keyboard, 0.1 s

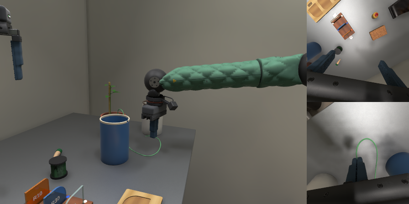R 14 291 697, 0 100 0, -51 0 -86, 1. L -323 45 361, 0 100 0, -90 0 -44, 110. Camera 357, 1 23 97, 100 -5 0

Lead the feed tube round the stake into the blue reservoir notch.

R> r24 w2 x1
